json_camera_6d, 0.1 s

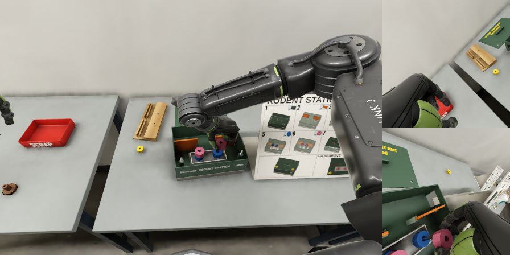R 99 52 616, 12 76 64, 79 -47 40, 26, tips 15 25 124, 24 66 126, 7 66 125, -10 42 56, -22 42 51. L -405 -3 393, -1 65 76, -15 75 -65, 11, tips 15 -29 124, 15 -65 126, 6 -44 74, -10 -40 66, -21 -39 59. Base. Camera 629, 0 -65 -76
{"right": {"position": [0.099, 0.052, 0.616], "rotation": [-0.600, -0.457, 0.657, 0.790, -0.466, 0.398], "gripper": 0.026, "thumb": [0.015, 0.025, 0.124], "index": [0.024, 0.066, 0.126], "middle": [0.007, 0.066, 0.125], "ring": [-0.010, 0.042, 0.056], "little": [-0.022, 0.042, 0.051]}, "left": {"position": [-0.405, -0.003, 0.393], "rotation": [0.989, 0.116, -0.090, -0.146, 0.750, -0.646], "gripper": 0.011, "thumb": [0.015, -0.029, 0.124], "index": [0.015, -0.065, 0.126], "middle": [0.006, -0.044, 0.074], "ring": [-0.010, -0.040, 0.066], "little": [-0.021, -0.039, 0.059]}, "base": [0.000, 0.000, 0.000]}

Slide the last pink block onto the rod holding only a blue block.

{"right": {"position": [0.098, 0.053, 0.622], "rotation": [-0.599, -0.457, 0.657, 0.791, -0.465, 0.397], "gripper": 0.011, "thumb": [0.017, 0.041, 0.120], "index": [0.022, 0.057, 0.123], "middle": [0.006, 0.059, 0.123], "ring": [-0.010, 0.042, 0.057], "little": [-0.021, 0.042, 0.051]}, "left": {"position": [-0.405, -0.003, 0.393], "rotation": [0.989, 0.116, -0.089, -0.147, 0.749, -0.646], "gripper": 0.010, "thumb": [0.015, -0.028, 0.124], "index": [0.015, -0.065, 0.126], "middle": [0.006, -0.043, 0.074], "ring": [-0.010, -0.040, 0.066], "little": [-0.021, -0.039, 0.058]}, "base": [0.000, 0.000, 0.000]}
